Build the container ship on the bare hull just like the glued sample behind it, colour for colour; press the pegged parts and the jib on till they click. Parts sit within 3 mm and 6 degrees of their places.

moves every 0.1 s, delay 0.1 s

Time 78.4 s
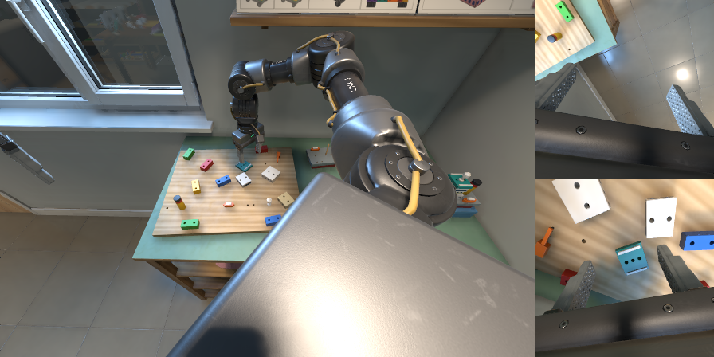C551 R484638393500600500428500431075e539547380 L400565292500600500438500421110e420475227 E448550

B500500509
B500500523
R499500499 L499500499 B500500539
B500500552
R497499498 L497501497 B500500563
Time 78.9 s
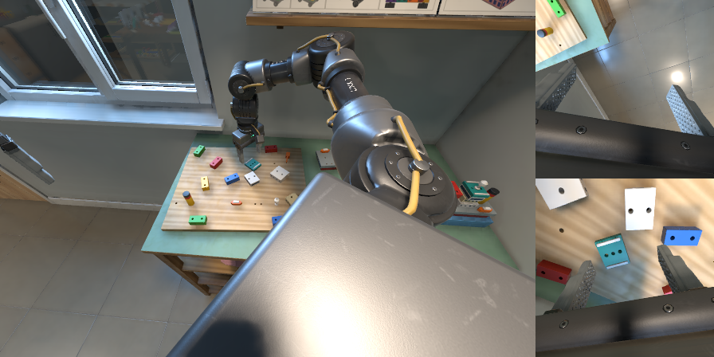C551 R484638393500600500428500431075e541547379 L399565292500600500438500421110e420475228 E448550

R497499499 L498500497 B500500572
B500500577
B500500578
B500500578
B500500574
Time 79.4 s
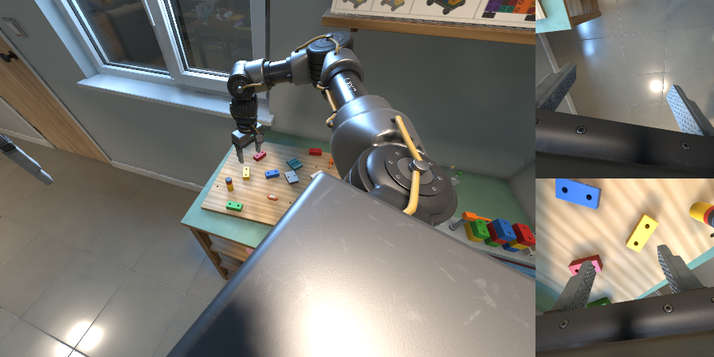C551 R483638393500600500428500431075e543547379 L399565291500600500438500421110e420475229 E448550

B500500566
B500500556
B500500544
R502500500 B500500529
L502500502 B500500514
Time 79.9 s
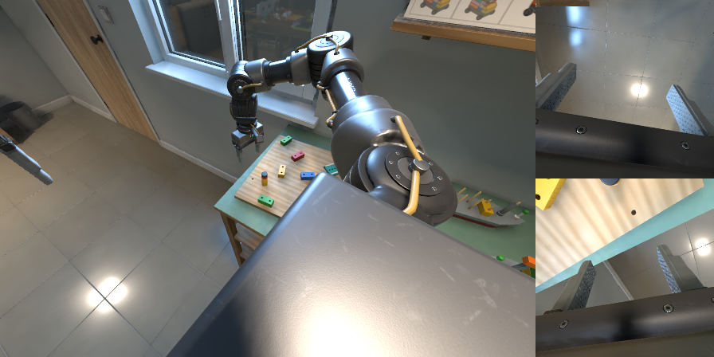C550 R483638393500600500428500431075e540547380 L399565291500600500438500421110e421475228 E448550

R503500501 L502500502
R503500501
hold
hold
hold
